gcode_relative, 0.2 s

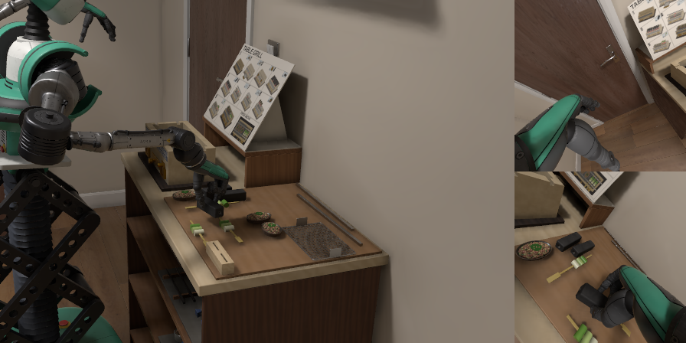R 344 -420 892, -1 0 -100, 99 14 -1, 12, tips 15 28 124, 15 68 125, 6 43 68, -10 40 60, -21 39 54. L 363 497 1188, 0 0 -100, -100 0 0, 96, tips 15 12 123, 21 -106 124, 4 -106 125, -13 -107 122, -28 -104 102. Base. Camera -363 -1726 1525, 51 79 -34, 84 -53 5

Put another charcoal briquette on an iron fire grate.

T1 G91 G1 X11.0 Y40.7 Z22.1 A0.0 B0.4 C10.5 S0.0
T1 M100 (index) 0.3 -1.2 0.1
T1 M100 (middle) 0.1 0.0 -2.5
T1 M100 (ring) 0.0 0.4 -1.6
T1 M100 (little) -0.4 0.1 -1.0
